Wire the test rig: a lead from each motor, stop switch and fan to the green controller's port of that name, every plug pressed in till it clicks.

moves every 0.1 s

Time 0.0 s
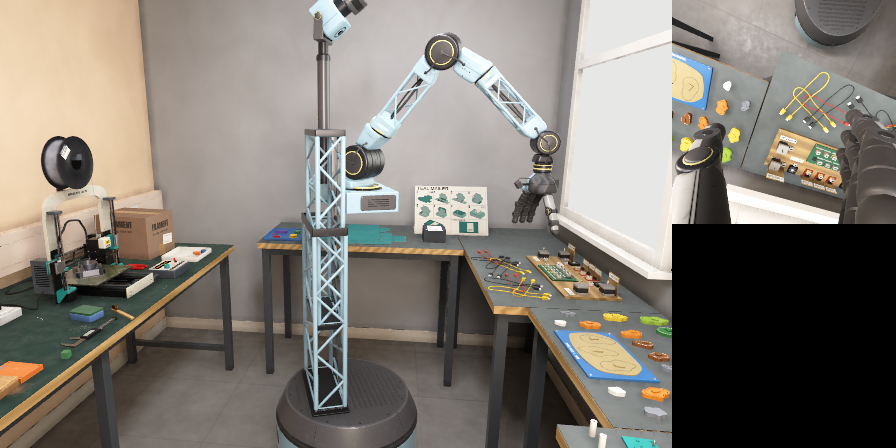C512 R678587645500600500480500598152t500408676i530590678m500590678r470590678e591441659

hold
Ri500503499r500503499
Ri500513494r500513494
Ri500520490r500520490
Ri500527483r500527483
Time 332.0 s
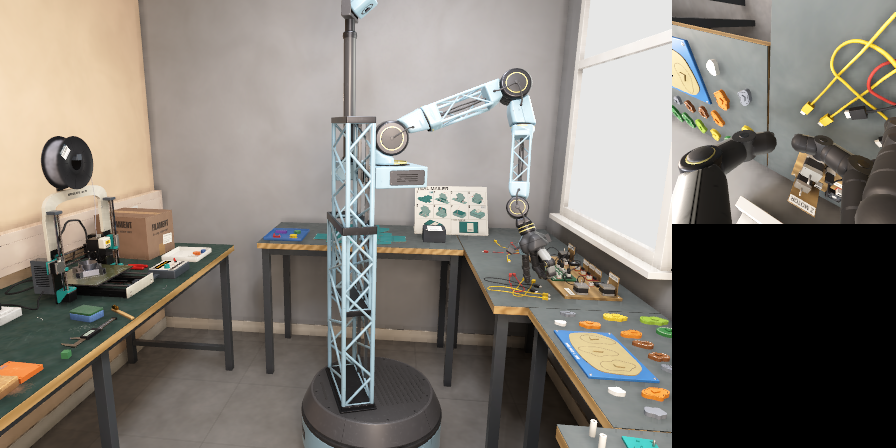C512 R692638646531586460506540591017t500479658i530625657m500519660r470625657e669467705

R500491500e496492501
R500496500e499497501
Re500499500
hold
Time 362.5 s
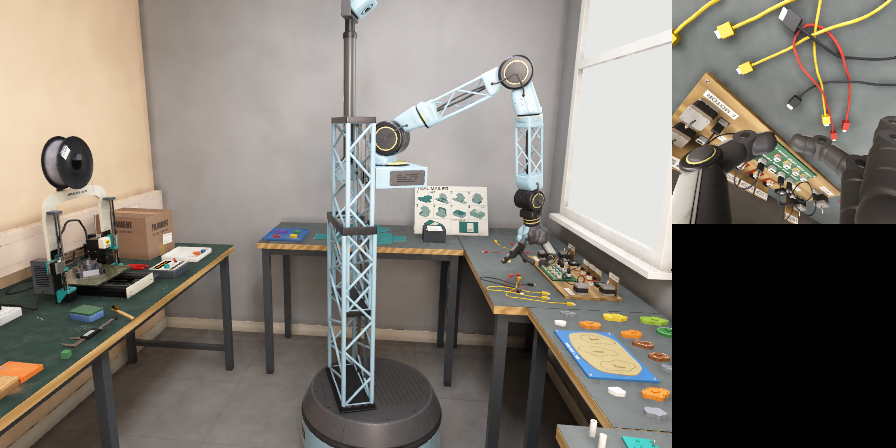C512 R698638686524596512433507574015t500479658i530622659m500518660r470616664e657457670

R495503542493488505500r500505496
R494505549492486508500
R494509553492485511500
R493516552492486512500r500505496
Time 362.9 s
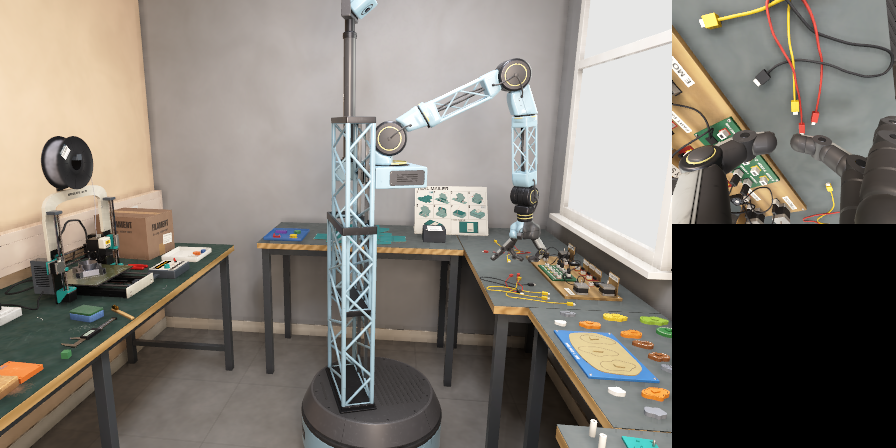C512 R695641706510599505418505558015t500479658i530622659m500518660r470620661e664458695

R495522541494489511500r500505496
R497526524496494508500
R499521509498497504500
R499510501500499501500r500502498
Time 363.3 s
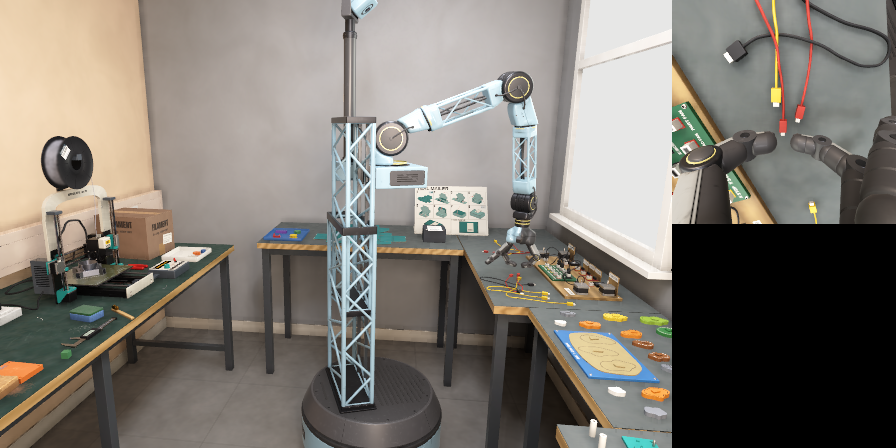C512 R693650715500600500413500550015t500479658i530622659m500518660r470623659e669467704

hold
R500499500
hold
hold
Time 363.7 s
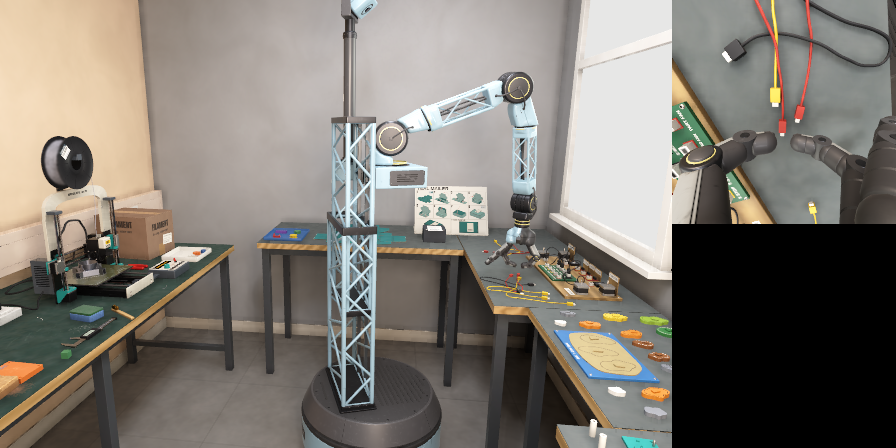C512 R693650715500600500413500550015t500479658i530622659m500518660r470623659e669468703

R503507503502500501500
R505514506503499502500
R504519504503499503500
R502519503503499502500
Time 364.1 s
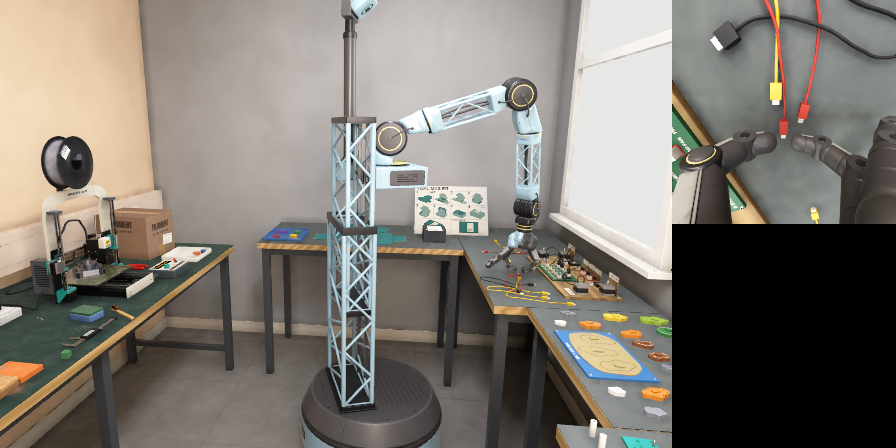C512 R695656717497600504413495549015t500479658i530622659m500518660r470623659e671474697

R499515500
R497510496
R497505496
hold
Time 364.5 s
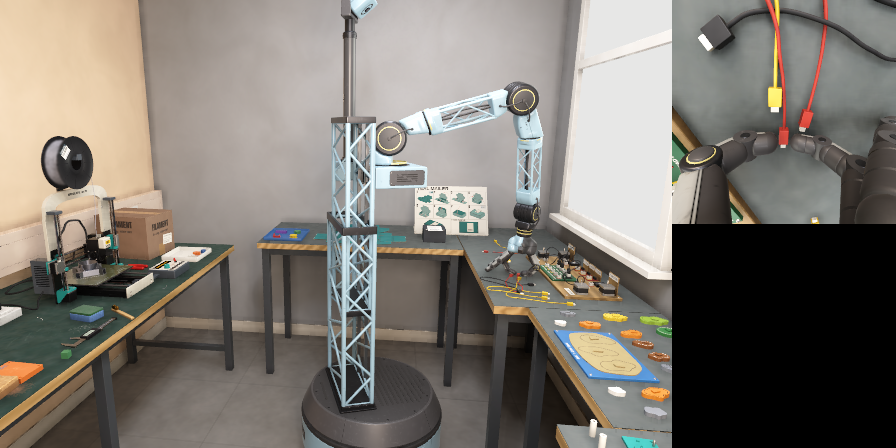C512 R694660716497600505413495549015t500480657i530622659m500518660r470623659e672478694

Rt500499502
Rt500500501i500502498m500498500r500502498
Rt500503501m500495500
Rt500504501
Rm500495500
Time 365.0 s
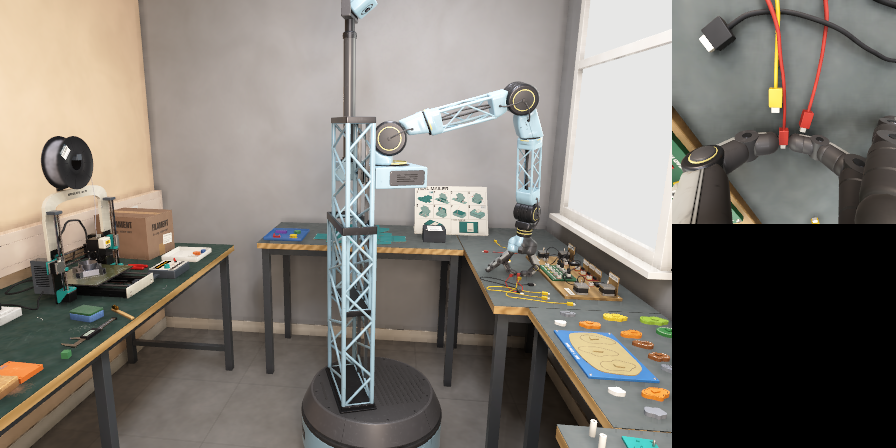C512 R694660716497600505413495549009t500482657i530621660m500515660r470622660e672478694

Rt500499501m500498499
Rt500501499i500501499m500494497r500500499
Rt500504497i500497502m500490494r500496503
Rt500505497i500493505m500489493r500493505
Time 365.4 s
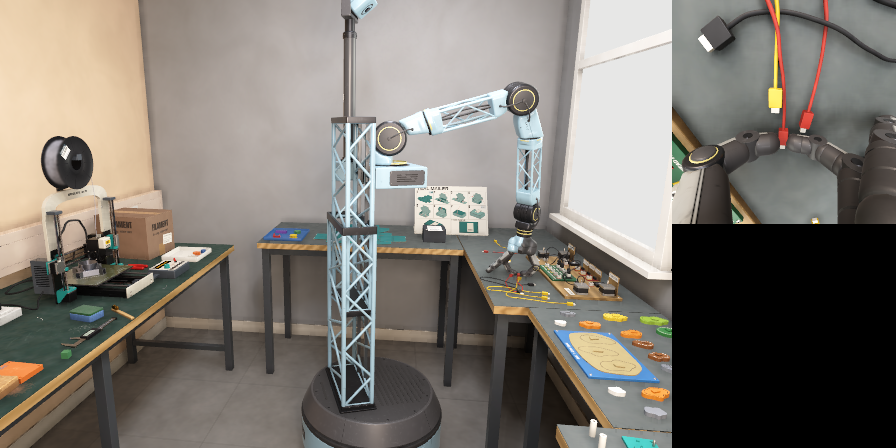C512 R694660716497600505413495549006t500483656i530617664m500512659r470616665e672478694

Rt500506498i500493505m500489495r500494505
Ri500495504r500496503
Rt500506498i500496503r500497502
Rt500507498i500496503r500496502
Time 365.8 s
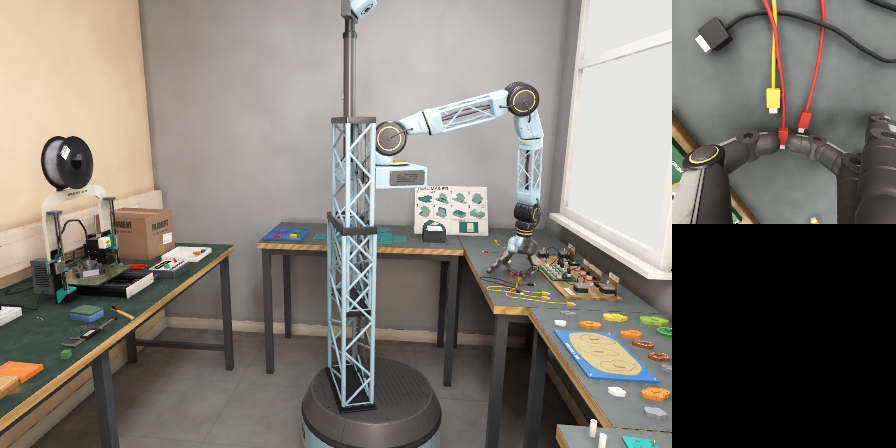C512 R694660716496600505413494549006t500483656i530613667m500512659r470612668e672479693

hold
R501498500i500495504m500489494r500494504
R501493500t500506497r500492505
R500485499r500492505e496484508
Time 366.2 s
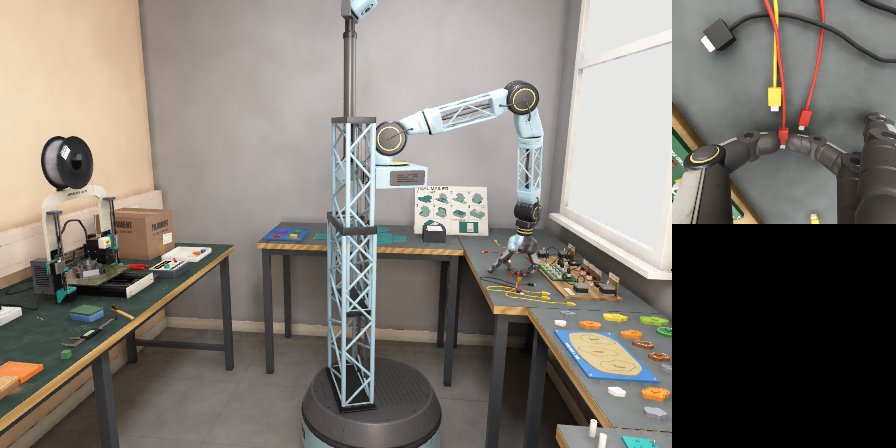C512 R694658716496600505413494549005t500483657i530609670m500512660r470605672e672477693

R499479500e494480505
R500484501i500498501r500497502e495486501
Re498495500
Ri500497501
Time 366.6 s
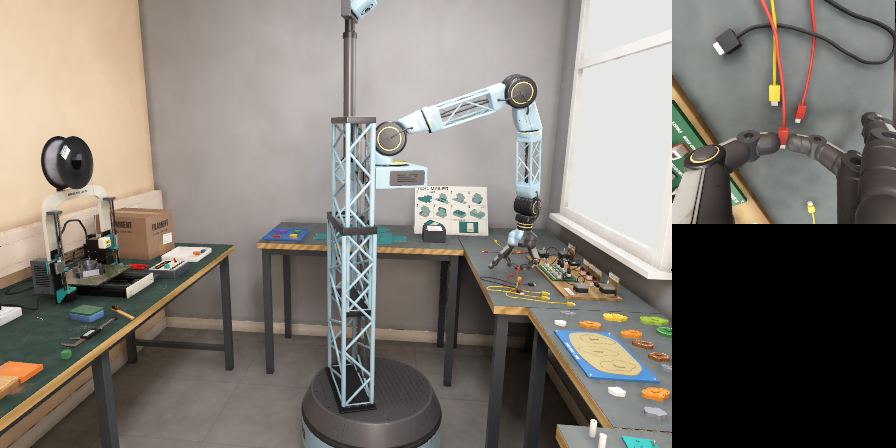C512 R694653716497600505413495549005t500484657i530606671m500512660r470601674e670472694

Ri500496502r500500499
R501499498500501500500i500495503r500501499
R506493488501505501500i500494503m500489494r500499500
R513486476503510503500r500496502
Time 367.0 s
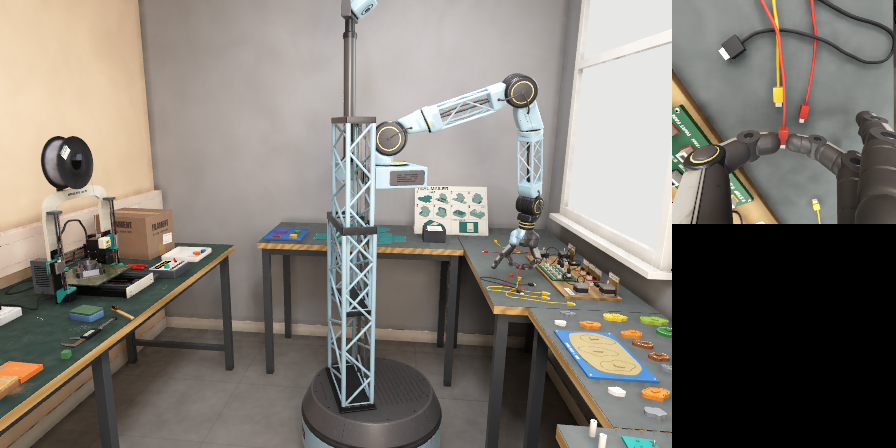C512 R696651713496600506415493553005t500484657i530600674m500512660r470601674e669471691

R518481465505518506500e485500438
R521479460507524508500t500507496i500497501e482501439
R522478460507529509500e481503445
R521479459505532510500i500497501r500498500e482505452
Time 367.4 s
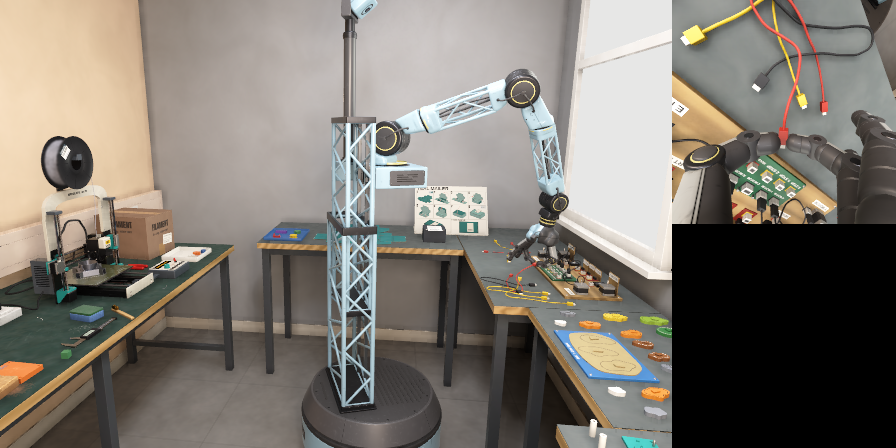C512 R705642697489598517442479579005t500484657i530596676m500512660r470597676e662471667

R519481458503533511500e485505463
R517483459502533511500r500498501e489504474
R514486460500534510500e492501484
R513488459499534510500e495501490
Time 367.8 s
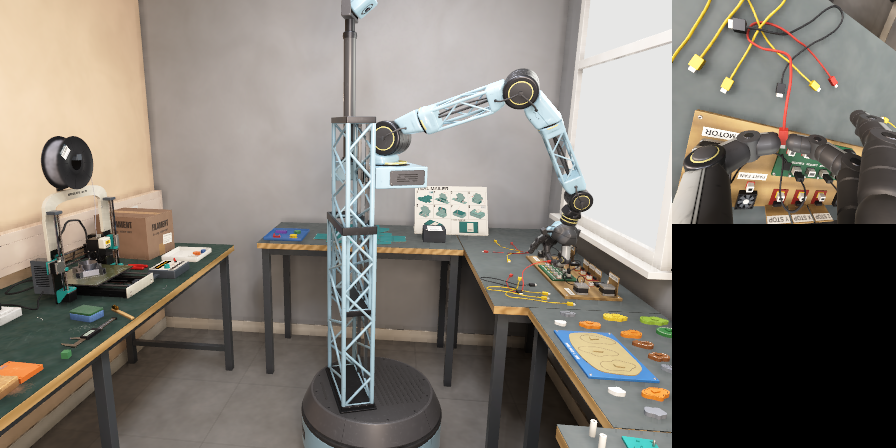C512 R711635679484595526492473596005t500484657i530595676m500512660r470595676e657472655

R511489459497534510500e497500495
R510491459495533509500
R510493460494533508500
R510495459493533507500
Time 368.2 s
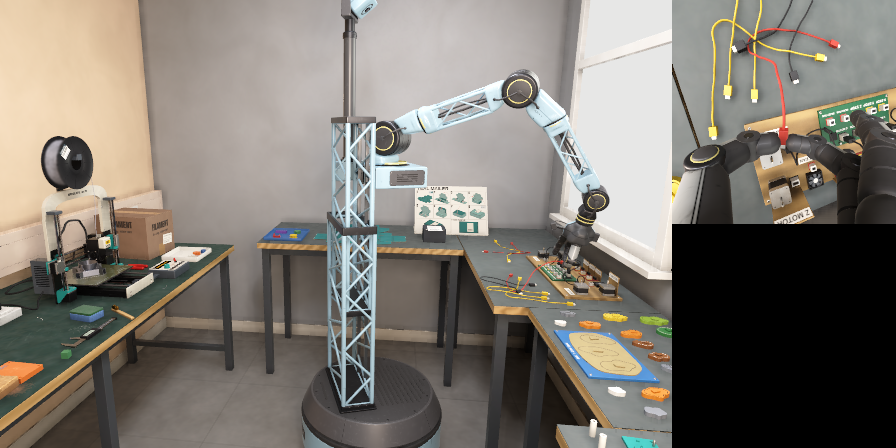C512 R716631662485595527543482588005t500484657i530595676m500512660r470595677e657473653

R510499458491534505500
R511502457490534503500
R512507457490533502500
R512512457490533500500
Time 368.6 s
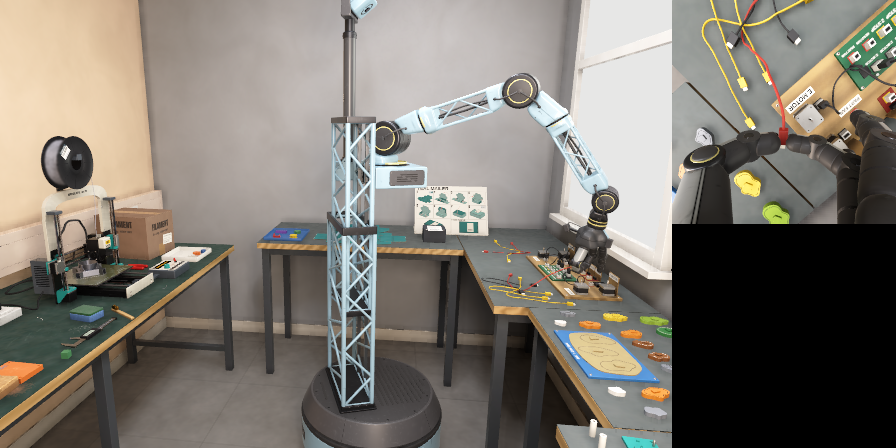C512 R721633643492598519582495557005t500484657i530595676m500512660r470595677e658474655

R512520458489532498500
R513526461489531496500
R510537476490529495500
R507545492491525494500
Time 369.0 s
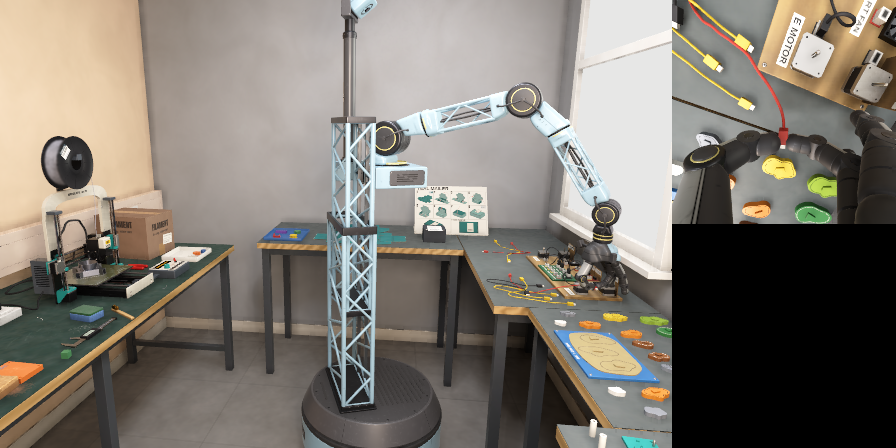C512 R727646629503600506599496516005t500484657i530595676m500512660r470595677e663482658

R503544502493516495500
R501535504496508497500t500505497m500491496
R499521501t500502499m500496499
R499508501499500499500t500499500m500499500
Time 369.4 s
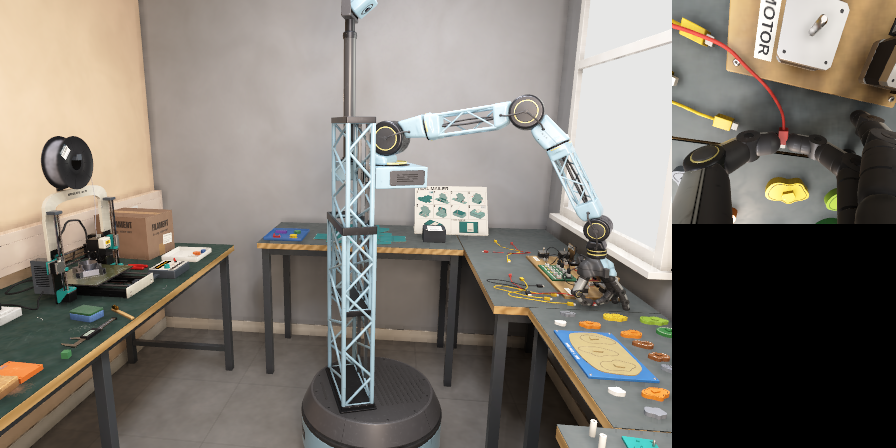C512 R727658630508600501600492505006t500483657i530595676m500513660r470595676e667492661

Rm500500499
Rm500501499
Rt500499499m500501499
Rt500497500m500503500
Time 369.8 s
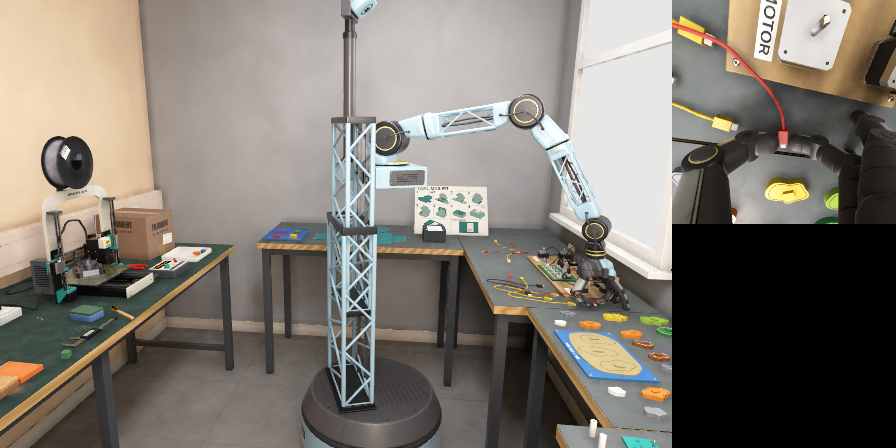C512 R727658630508600500600492505010t500482657i530595676m500515660r470595676e666492661

Rt500494500i500506497m500506500r500506497
Ri500521488r500521488
Rt500498501i500518490r500521487
Ri500518488m500501500r500517488
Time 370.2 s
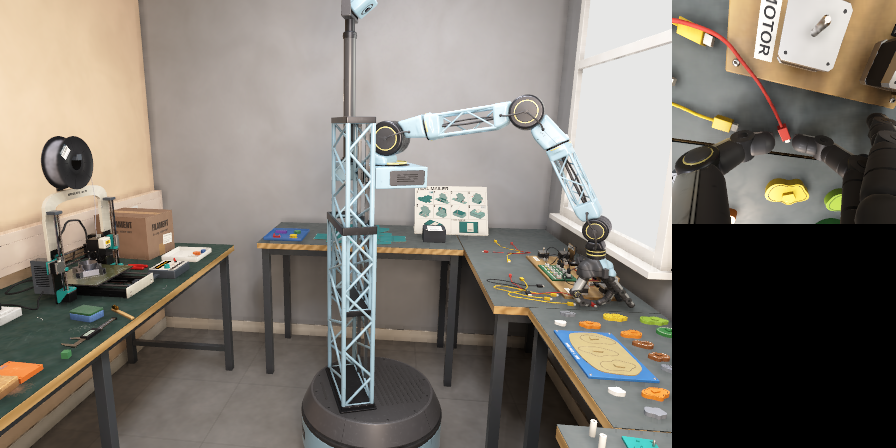C512 R727659630508600500600492505020t500477657i530613666m500520660r470614666e667492661

Ri500512490r500506495
R500499500i500509493r500506495
R500496500i500505496
R500490500r500505496
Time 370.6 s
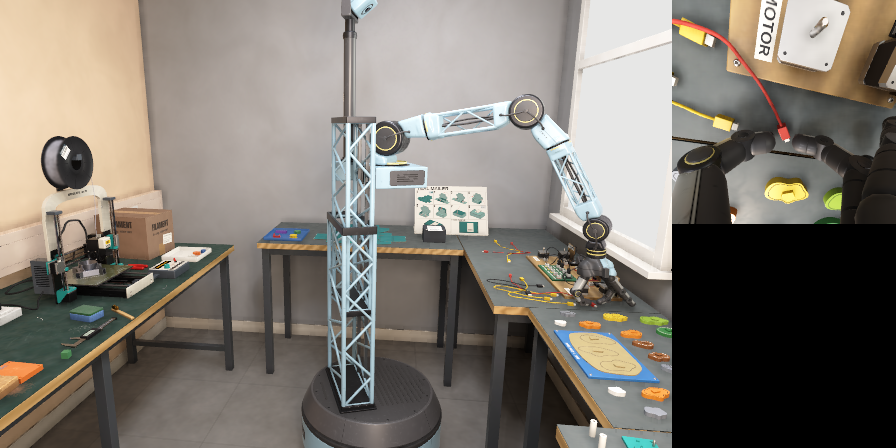C512 R727657630507600501600493505019t500477658i530624658m500520660r470616664e667492662

R499483500i500501499r500505496
R500477500r500505496
R500476500r500505496
R500479500r500505496
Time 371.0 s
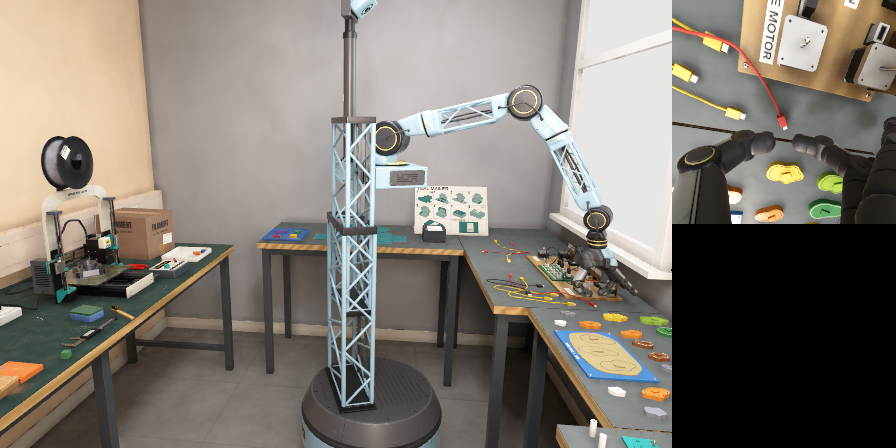C512 R727648630507600500600493505019t500477658i530625657m500520660r470622660e665484662

R500487500
hold
hold
hold
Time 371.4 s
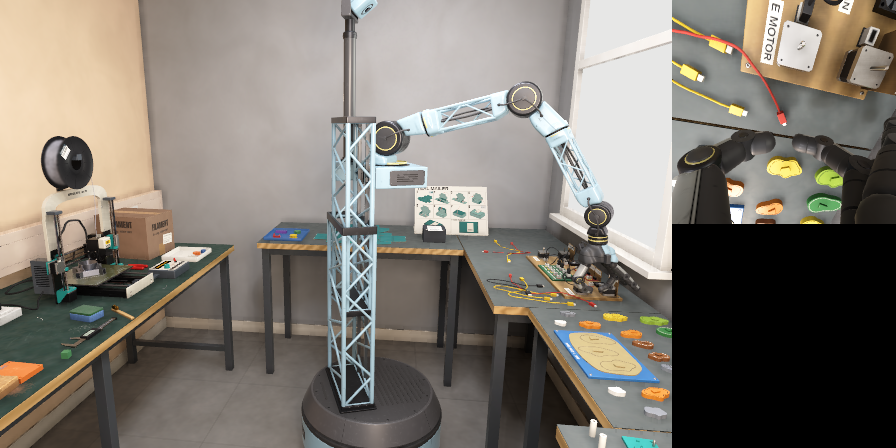C512 R727646630507600500600493505019t500477658i530625657m500520660r470625657e665482663

R489491505501494498500
R478482510503487495500t500501500
R471478513504481493500
R470481518504476492500
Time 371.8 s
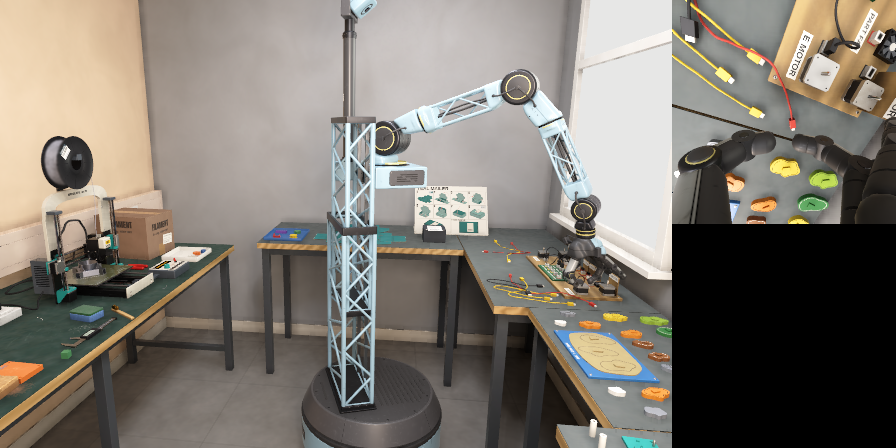C512 R718639634514599506595485526019t500478658i530625657m500520660r470625657e657472654

R472485524502472491500
R474489529501468490500
R478493531500467490500
R481497531498466490500
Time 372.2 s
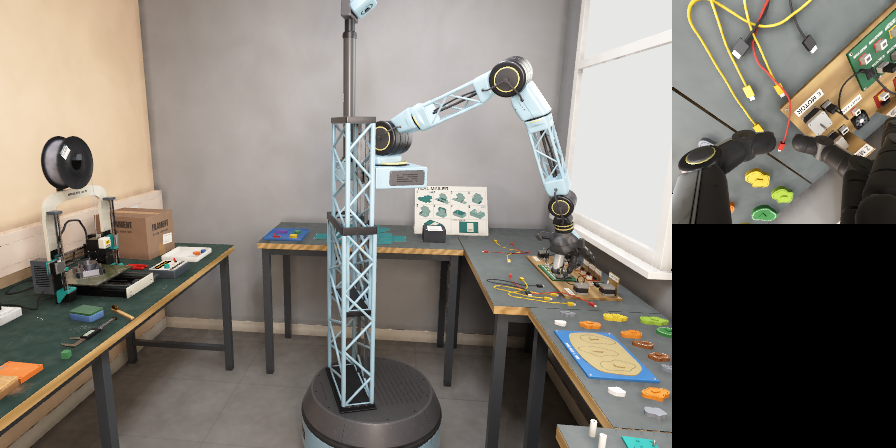C512 R708635647523596515570472566018t500478658i530625657m500520660r470625657e642464638

R484499530496466491500
R485499529494467492500
R487500528493467493500
R488501528492467494500
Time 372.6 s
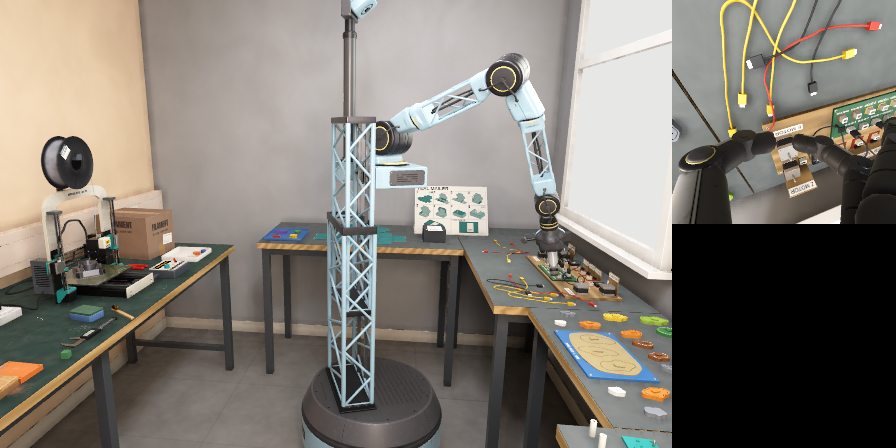C512 R702635659526595519526475593018t500478658i530625657m500520660r470625657e638463633

R489502527491467495500
R490503526491467496500
R491504526490467497500
R491504526490467498500
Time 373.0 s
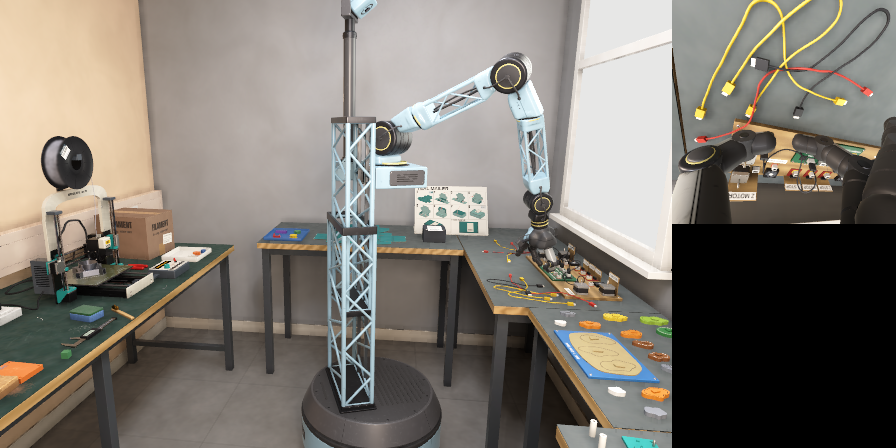C512 R697636670523596518475488596018t500478658i530625657m500520660r470625657e643461642

R492504527490467499500
R494504526489467500500
R494505526489467501500
R495507528490467502500
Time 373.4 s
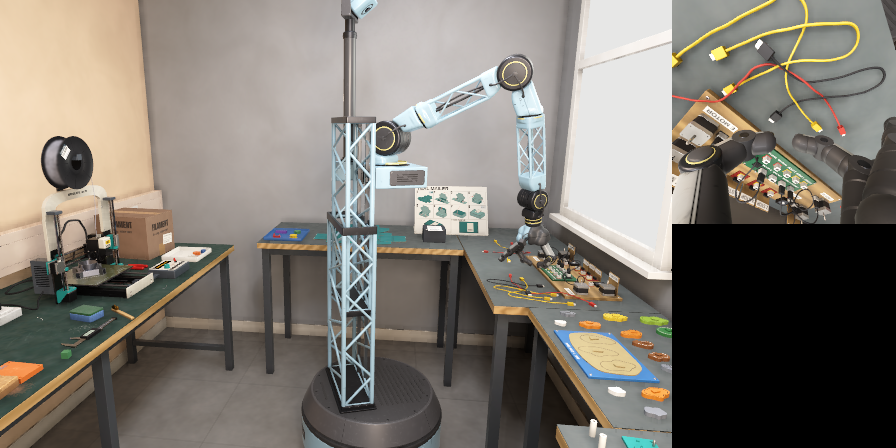C512 R694638682516598512431502573018t500478658i530625657m500520660r470625657e653458660

R496508528490468503500
R497509528490467504500
R496511530491468505500e519507546
R496514531492469506500e518512542
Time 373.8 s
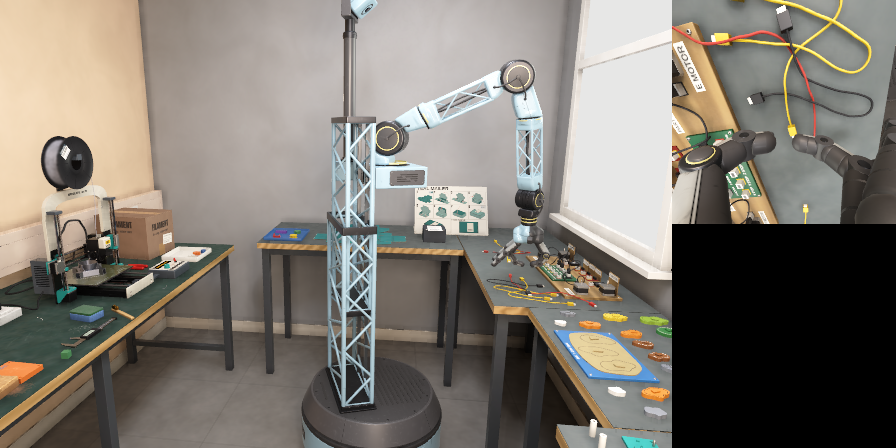C512 R692643694506600505405504531018t500478658i530625657m500520660r470625657e662460679

R497518525494475506500
R499521516496483504500
R499517507498491502500
R500507502
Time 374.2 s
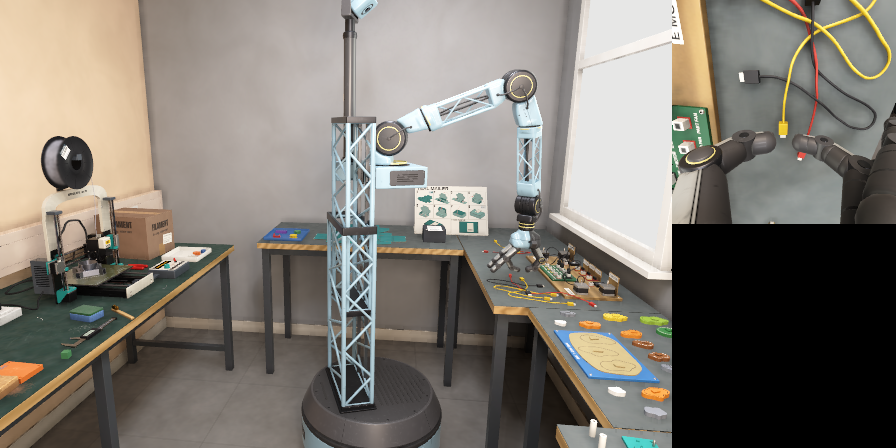C512 R691650700500600500400500509018t500478658i530625657m500520660r470625657e667467689

hold
hold
R500502500
R500511502499499500500
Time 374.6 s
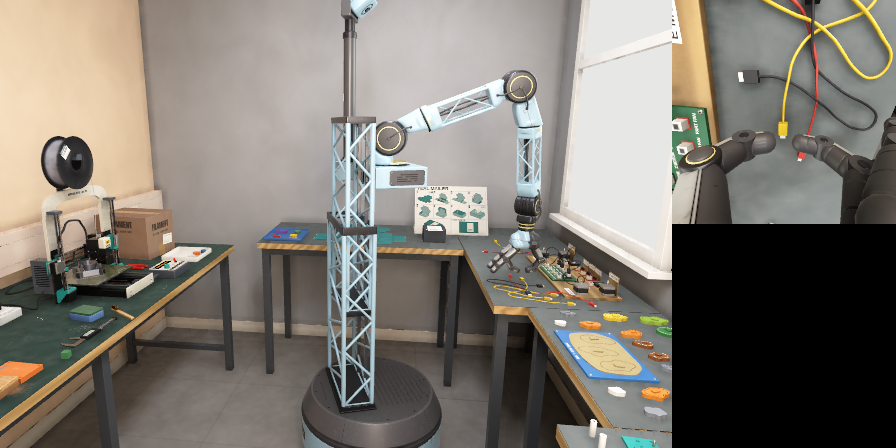C512 R691651700500600500400500509018t500478658i530625657m500520660r470625657e668468689

R501520503499498500500
R501522502
R501518500
R500509500
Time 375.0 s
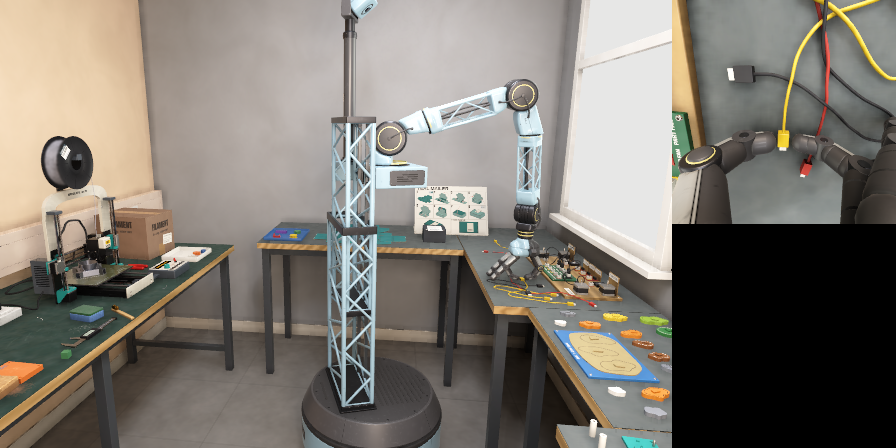C512 R691659700500600499400500507018t500478658i530625657m500520660r470625657e671475693

hold
R500500500
Rt500501500m500498500
Rt500505500m500495500
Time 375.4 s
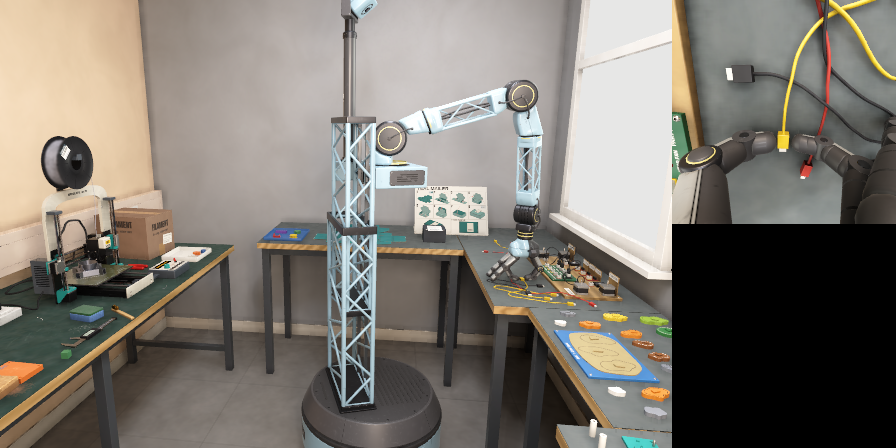C512 R691660700500600499400500507017t500479658i530625657m500519660r470625657e672476694

hold
Rt500504500m500495500
Rt500499500m500499500
Rt500501498i500497503m500495497r500497503
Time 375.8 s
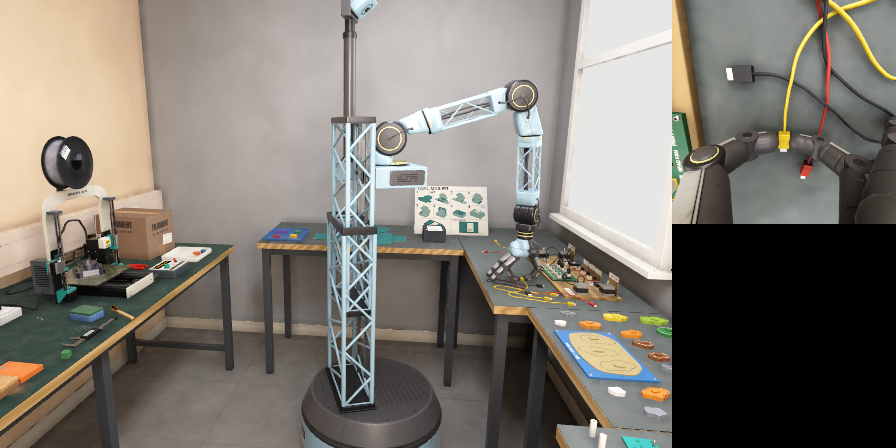C512 R691659700500600499400500507011t500481658i530625657m500516660r470625657e671476694

R500500500t500504497i500493506m500491495r500493506
Rt500507496i500493506m500489494r500493506
Ri500492506r500492506
Rt500507496i500492506m500490495r500492506
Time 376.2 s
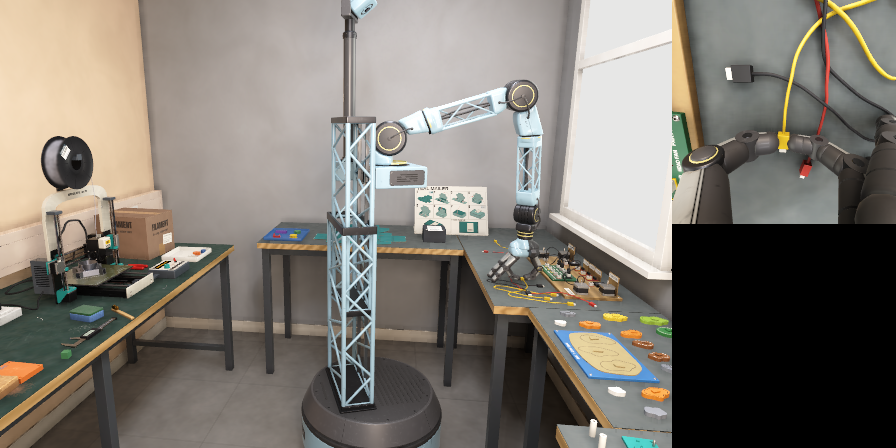C512 R691659701500600499400500507009t500482657i530618663m500514659r470619662e671476694

Rt500507497i500492506r500492506
Ri500492506m500489495r500492506
R501500500i500492506r500492506
R501498500
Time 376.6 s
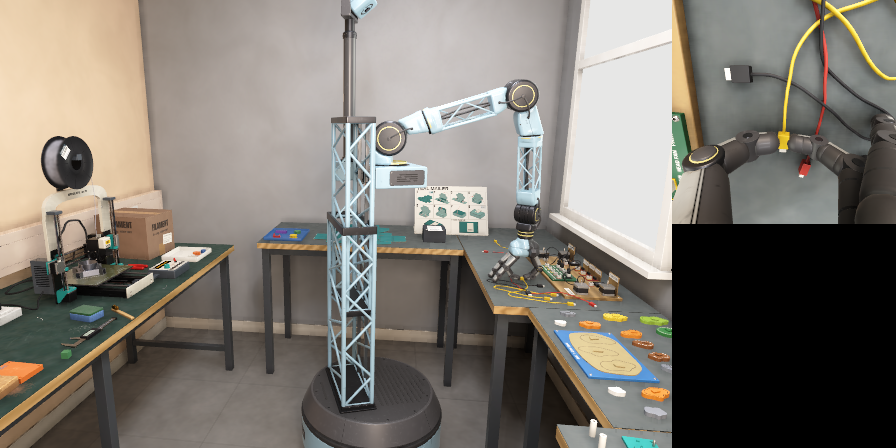C512 R691659700499600499400499507008t500482657i530614666m500514659r470615665e671476692

R502493500i500492505r500492505
R501485500i500492505r500492505
R500480500i500493504r500492505
R499485500i500493504r500492505
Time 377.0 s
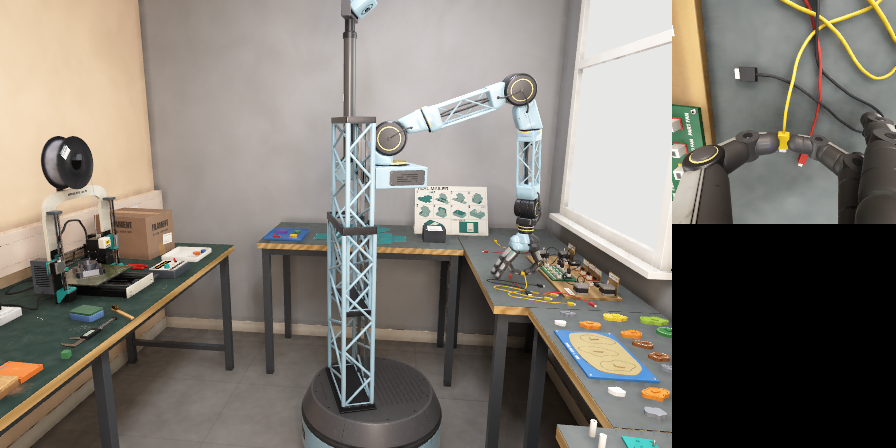C512 R691652700500600499400500507008t500482657i530605672m500514659r470605671e669470692

R500494500
Ri500495503r500495502
hold
R501499499i500497501r500498501
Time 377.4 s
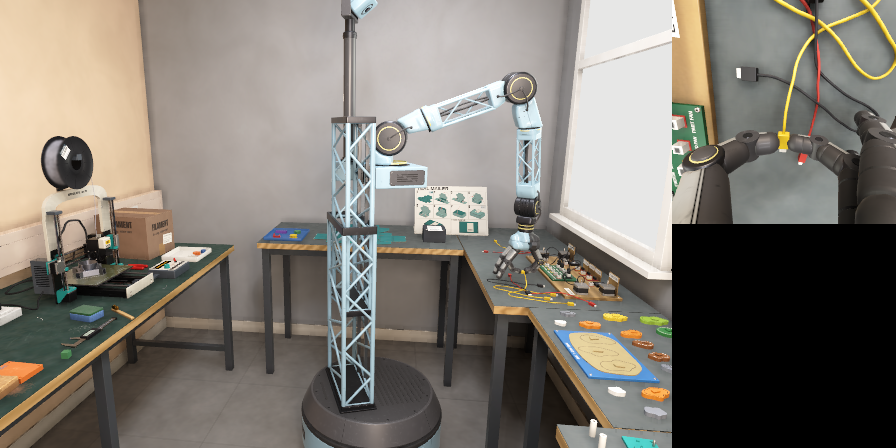C512 R691652700500600499400500507008t500482657i530599675m500514659r470599675e669469692

R508496492500506502500i500499500r500496502
R515492485501514504500i500499500
R518491480502523506500i500497501r500497501
R518491478502529506500
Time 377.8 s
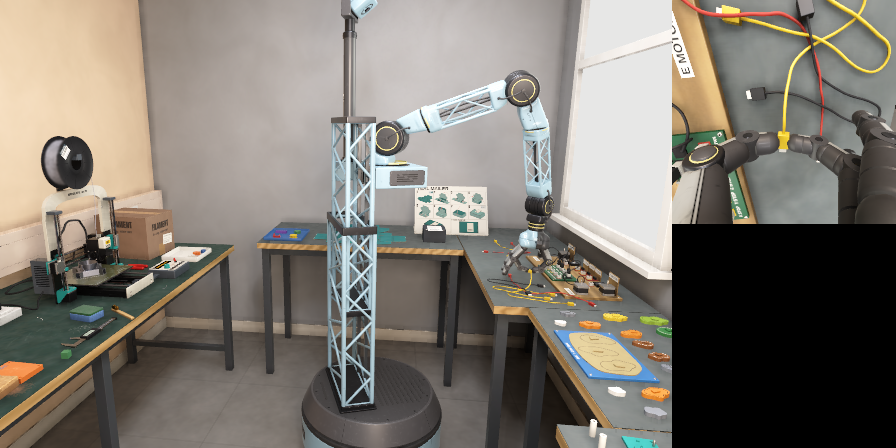C512 R697649694494600501405494532008t500482657i530596676m500514659r470595676e666470677

R518494480501531506500
R516495481501532505500
R514498481501532504500
R513499479501532503500
